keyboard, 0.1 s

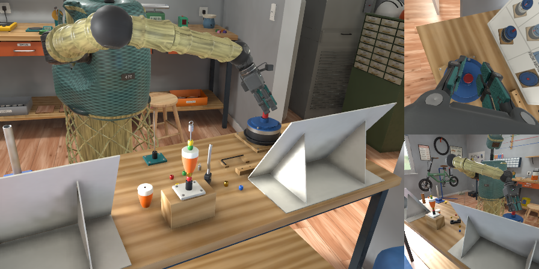R 276 460 1220, 57 81 -10, -18 0 -98, 34. Camera 613, 2 44 90, 100 -5 0

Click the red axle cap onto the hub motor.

> a2 r11 w1 z10
